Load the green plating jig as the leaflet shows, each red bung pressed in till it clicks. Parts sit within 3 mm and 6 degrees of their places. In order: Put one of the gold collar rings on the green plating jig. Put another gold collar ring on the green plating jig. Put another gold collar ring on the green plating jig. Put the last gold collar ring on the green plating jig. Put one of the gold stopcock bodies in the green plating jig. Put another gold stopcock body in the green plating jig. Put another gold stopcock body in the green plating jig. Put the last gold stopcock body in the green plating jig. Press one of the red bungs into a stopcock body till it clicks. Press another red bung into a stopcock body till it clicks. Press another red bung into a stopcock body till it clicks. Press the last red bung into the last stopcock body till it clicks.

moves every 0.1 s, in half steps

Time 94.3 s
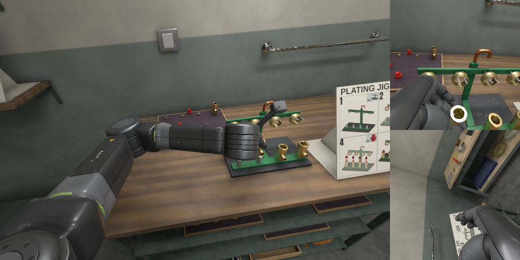C538 R602495270514490598590543491096t515488623i521606624m504606625r487607622l472604602e585500151 L545592349564574521531500405015t515474624i515433625m507455563r490458556l478458551e449572336 E533532

hold
L502500502
hold
hold
hold
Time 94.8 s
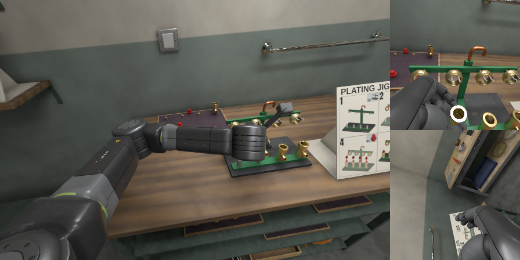C538 R602495270514490598590543491096t515488623i521606624m504606625r487607622l472604602e585500151 L548594350564574521531500405015t515474624i515433625m507455563r490458556l478458551e451573336 E533532

hold
L496498500
hold
hold
hold
L498506502
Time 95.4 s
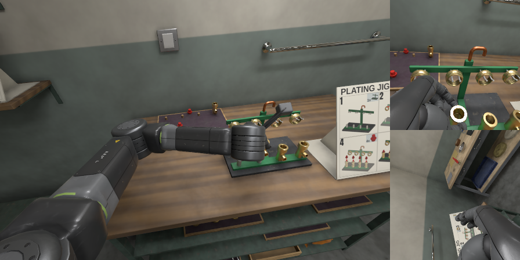C538 R602495270514490598590543491096t515488623i521606624m504606625r487607622l472604602e585500151 L548594350564574521531500405015t515474624i515433625m507455563r490458556l478458551e451573336 E533532

L498514504
L498518504
L498520502
L498524500
L498530500
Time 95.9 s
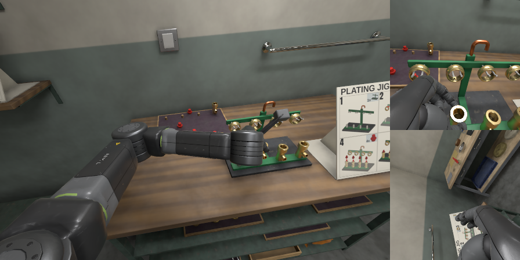C538 R602495270514490598590543491096t515488623i521606624m504606625r487607622l472604602e585500151 L548598351564574521531500405015t515474624i515433625m507455563r490458556l478458551e450576335 E533532

L498530500e496510498
L498528500e496508500
L498516500
hold
hold
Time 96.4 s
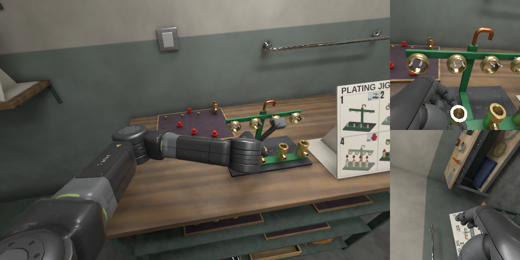C538 R602495270514490599590543491096t515488623i521606624m504606625r487607622l472604602e585500151 L548604351564574521531500405014t516474624i515433625m507455563r490458556l478458551e449577334 E533532

hold
L498502498t501490498i502510498r500499500
Lt500497499i500503499
L498502500t500501500i500499500r500501500
Lt500502500r500501500
Lt500502500i500499500
Lt500502500i500498500
Lt500504500i500496500
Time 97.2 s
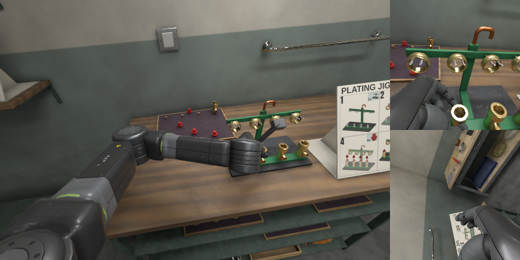C538 R602495270514490599590543491096t515488623i521606624m504606625r487607622l472604602e585500151 L547604351564574521531500405018t516476624i515431625m507455563r490458556l478458551e449577334 E533532

Lt500501500i500498500m500501502r500500501l500501501
L498480500t499506500i500494500m500501505r500502503l500501503
L496458498t499501500i500499500m500500506r500501506l500501503
L468462492500498498500t499506500i500495500m500500506l501501506
L431488484500496498500m499500506r500500503l500500504e438492494
